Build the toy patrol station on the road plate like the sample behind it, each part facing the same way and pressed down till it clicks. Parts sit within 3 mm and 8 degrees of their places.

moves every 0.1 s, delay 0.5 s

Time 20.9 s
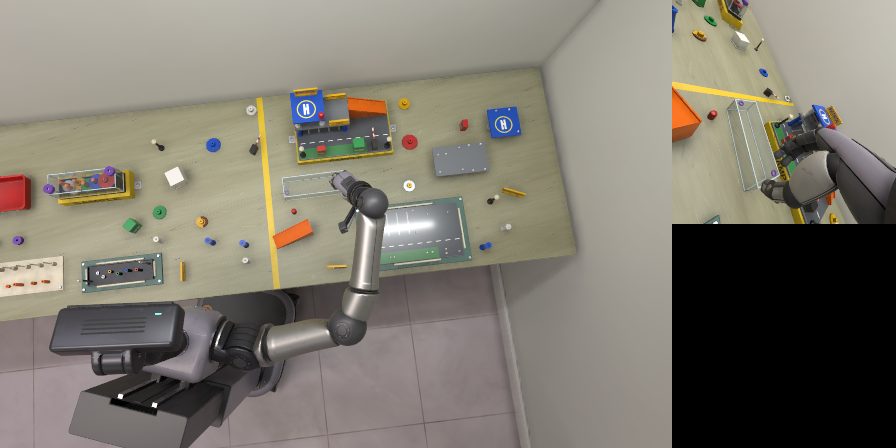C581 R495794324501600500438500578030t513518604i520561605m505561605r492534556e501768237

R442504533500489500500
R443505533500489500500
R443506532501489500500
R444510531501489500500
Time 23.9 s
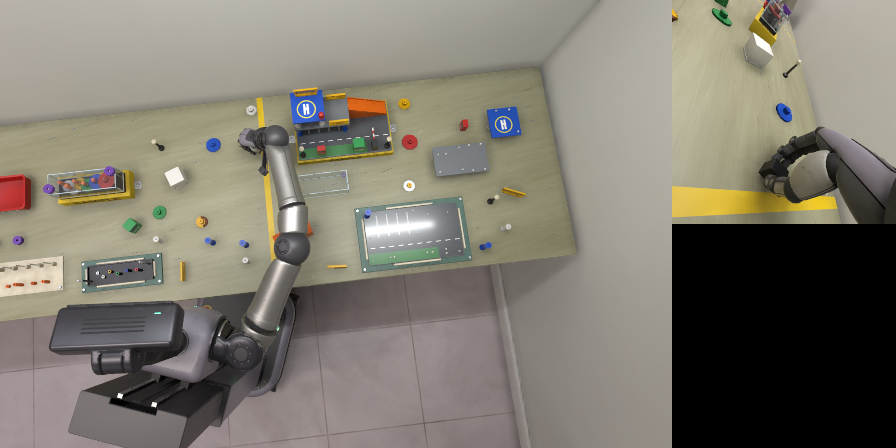C581 R433824361500600500410500544014t513525605i520552606m505553605r492534556e468777281

R502476491500497500500t501512496i499493498m500494498e507492494
R507465479500492500500r500500498
R511460467500488500500r500500498
R515457458500484500500
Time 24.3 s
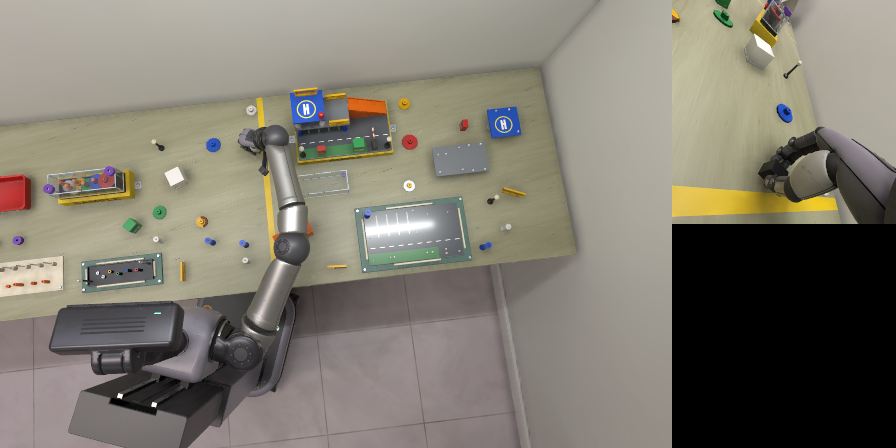C581 R433824361500600500410500543012t512526605i520550606m505551605r492534554e468777281

R516458454500482500500r500500498
R516459452500481500500
R516461453500481500500t502512497r500501498
R514466459499484500500
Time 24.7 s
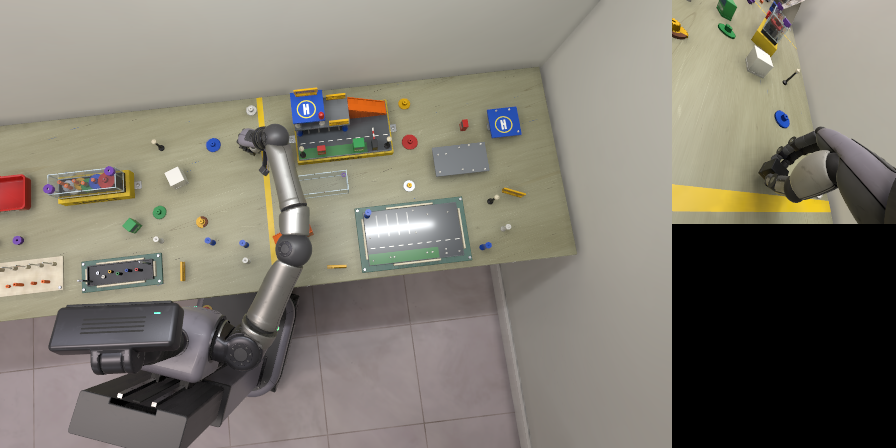C581 R435816357500600500407500538011t512527604i520550606m506551606r492534552e473772277

R511473467499487500500
R505484480r500501498
hold
hold
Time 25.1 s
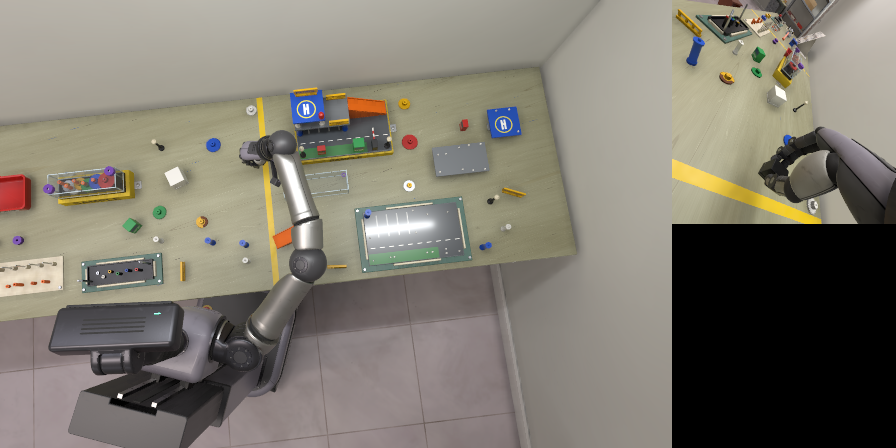C581 R440803343500600501402500520011t512527604i520550606m506551606r492534550e480767269

R499499499
hold
hold
B500496500
